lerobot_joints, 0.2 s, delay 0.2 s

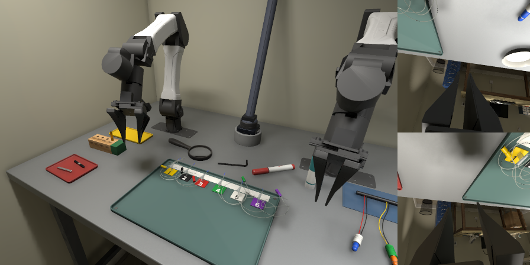R joints 11 -17 125 38 82 -18, 349 -235 110, 51 24 -82, -50 87 -6, 40. L joints 8 -19 126 35 90 1, 360 258 119, 61 -8 -79, 12 99 -1, 14. Camera 751 217 422, -77 -44 -46, -49 87 -1
{"right_j1.pos": 10.7, "right_j2.pos": -16.7, "right_j3.pos": 124.7, "right_j4.pos": 38.4, "right_j5.pos": 82.1, "right_j6.pos": -17.9, "right_grip.pos": 54, "left_j1.pos": 7.8, "left_j2.pos": -18.8, "left_j3.pos": 125.6, "left_j4.pos": 35.1, "left_j5.pos": 90.0, "left_j6.pos": 1.3, "left_grip.pos": 19}

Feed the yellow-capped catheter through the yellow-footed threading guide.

{"right_j1.pos": 7.4, "right_j2.pos": -16.7, "right_j3.pos": 123.0, "right_j4.pos": 37.5, "right_j5.pos": 89.0, "right_j6.pos": -2.0, "right_grip.pos": 54, "left_j1.pos": 7.8, "left_j2.pos": -18.8, "left_j3.pos": 125.6, "left_j4.pos": 35.1, "left_j5.pos": 90.0, "left_j6.pos": 1.3, "left_grip.pos": 19}
